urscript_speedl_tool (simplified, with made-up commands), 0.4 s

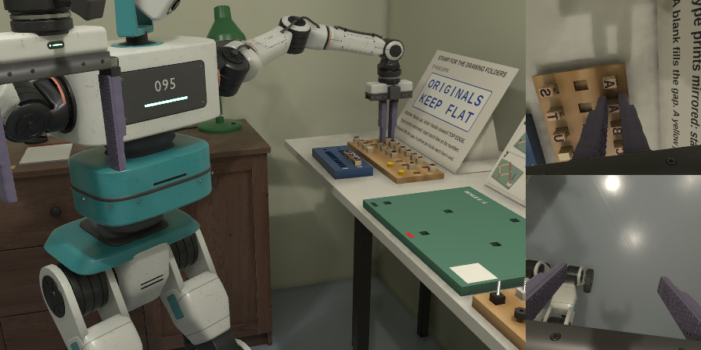R -240 212 633, 0 100 0, -70 0 -71, 128. L 358 464 1647, 0 100 0, 97 0 22, 16. Base. Camera 500, -1 33 94, 100 3 0

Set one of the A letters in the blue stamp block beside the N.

right: speedl(in_tool([0.000, 0.000, 0.000, 0.00, 0.00, 0.00]), a=5)
right: rq_move(0)
left: speedl(in_tool([-0.001, -0.005, -0.043, 0.00, 0.00, 0.00]), a=5)
left: rq_move(255)
set_base([0.000, 0.000, 0.000])
